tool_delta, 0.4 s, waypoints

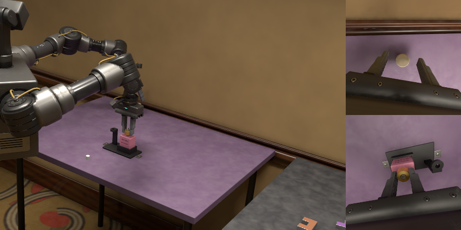R -116 807 1871, 0 100 0, -85 0 53, 27. L -105 819 2336, 34 89 31, 67 0 -74, 66. Base. Camera 908, 3 36 93, 100 -9 0

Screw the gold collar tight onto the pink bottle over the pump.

R500500501500500531511 L500500500 B500500500
